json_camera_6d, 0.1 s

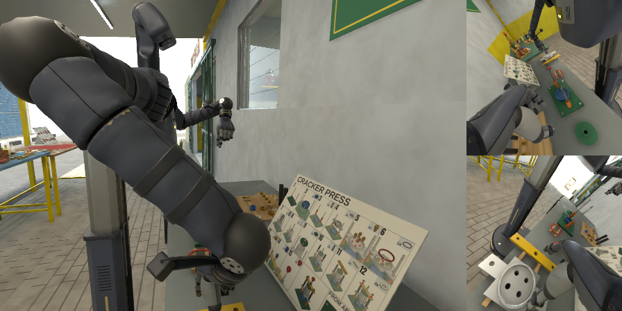R -42 284 436, -2 98 19, -34 -18 92, 96, tips 15 -13 123, 24 104 125, 7 106 125, -10 40 66, -22 39 60. L -66 -54 1131, -20 97 11, -23 -16 96, 23, tips 15 -21 124, 15 -73 126, 6 -43 74, -10 -40 66, -21 -39 60. Base. Camera 466, 1 -98 -17
{"right": {"position": [-0.042, 0.284, 0.436], "rotation": [-0.940, 0.044, -0.338, -0.340, -0.181, 0.923], "gripper": 0.096, "thumb": [0.015, -0.013, 0.123], "index": [0.024, 0.104, 0.125], "middle": [0.007, 0.106, 0.125], "ring": [-0.010, 0.040, 0.066], "little": [-0.022, 0.039, 0.060]}, "left": {"position": [-0.066, -0.054, 1.131], "rotation": [-0.952, -0.165, -0.259, -0.233, -0.161, 0.959], "gripper": 0.023, "thumb": [0.015, -0.021, 0.124], "index": [0.015, -0.073, 0.126], "middle": [0.006, -0.043, 0.074], "ring": [-0.010, -0.040, 0.066], "little": [-0.021, -0.039, 0.060]}, "base": [0.000, 0.000, 0.000]}

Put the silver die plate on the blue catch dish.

{"right": {"position": [-0.048, 0.318, 0.420], "rotation": [-0.963, 0.036, -0.268, -0.270, -0.183, 0.945], "gripper": 0.096, "thumb": [0.015, -0.013, 0.123], "index": [0.024, 0.106, 0.124], "middle": [0.006, 0.106, 0.125], "ring": [-0.010, 0.040, 0.067], "little": [-0.021, 0.039, 0.061]}, "left": {"position": [-0.052, -0.075, 1.177], "rotation": [-0.943, -0.057, -0.329, -0.316, -0.163, 0.934], "gripper": 0.022, "thumb": [0.016, -0.021, 0.124], "index": [0.015, -0.073, 0.126], "middle": [0.006, -0.044, 0.074], "ring": [-0.010, -0.040, 0.066], "little": [-0.021, -0.039, 0.060]}, "base": [0.000, 0.000, 0.000]}
